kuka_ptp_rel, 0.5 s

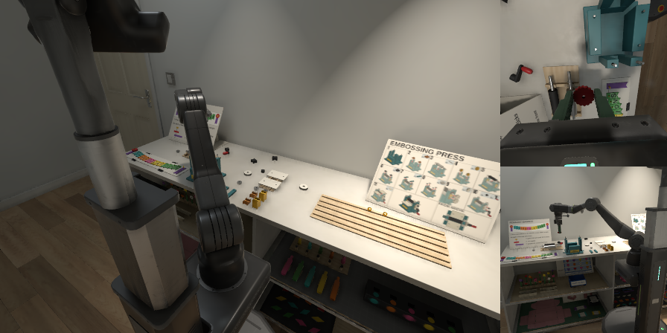R joints -52 60 26 0 93 142, 546 526 183, 0 0 -100, -100 -1 0, 37. Torso joints 401. Base. Camera -307 -324 654, 75 45 -49, 53 -85 1

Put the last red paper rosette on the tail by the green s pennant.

PTP_REL {A1 -5.63, A2 0.41, A3 13.20, A4 0.01, A5 -13.60, A6 5.63}
GRIP(0.0)
